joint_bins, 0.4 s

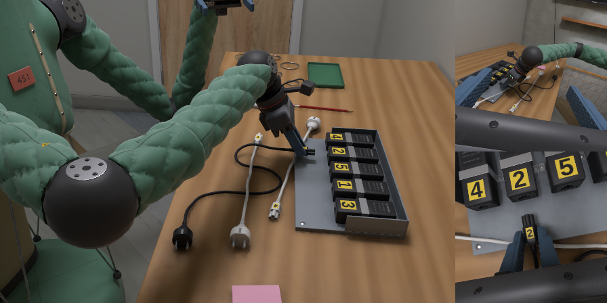R joints 88 29 -88 110 -121 83 74, 795 28 42, 51 7 -86, 14 -99 0, 20. L joints 25 31 20 138 -84 77 -11, 563 278 279, 47 -88 -7, -88 -47 -4, 110. Torso joints 480. Camera 853 -899 576, -20 83 -51, 97 24 1

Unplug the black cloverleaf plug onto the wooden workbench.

130 130 126 145 131 127 128 1 130 129 128 128 128 128 129 255 125
